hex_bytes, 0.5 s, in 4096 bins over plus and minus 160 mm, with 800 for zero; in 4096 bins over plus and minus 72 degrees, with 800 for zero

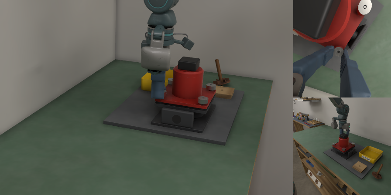R 44 400 1069, 1 100 0, -10 0 -99, 24. Camera 488, 1 36 93, 100 -4 0

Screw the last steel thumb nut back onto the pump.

8478407FC7FA7FF5C29FE
